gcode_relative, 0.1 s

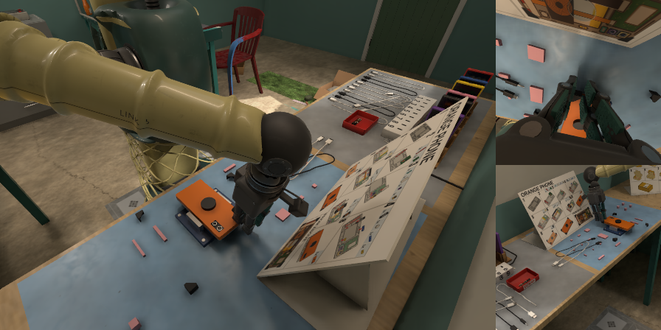R 725 -235 56, -26 0 -96, 0 -100 0, 17. Base. Camera 948 -449 480, -53 52 -67, 70 71 -1

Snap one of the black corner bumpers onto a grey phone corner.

G91 G1 X0.3 Y-0.3 Z2.0 A0.0 B0.0 C0.0 S9.3
